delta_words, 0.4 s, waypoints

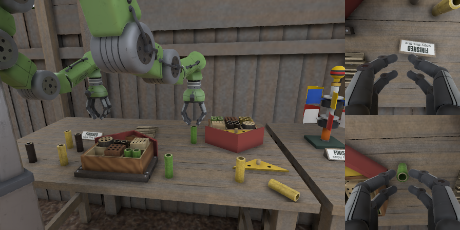R 88 298 896, 0 100 0, -99 0 16, 23, tips 19 -19 146, 18 19 146, -18 19 146, -18 -19 146. L -358 285 975, 0 100 0, -99 0 16, 18, tips 19 17 147, 18 -17 146, -18 -17 146, -18 17 146. Base. Camera 404, -1 29 96, 100 2 0

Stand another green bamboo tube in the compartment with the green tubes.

R down 11 tipaway 0 close 4t500502499i500496499m500497499r500503499 L right 0 tipaway 0 open 1t500499500i500500500m500500500r500500500
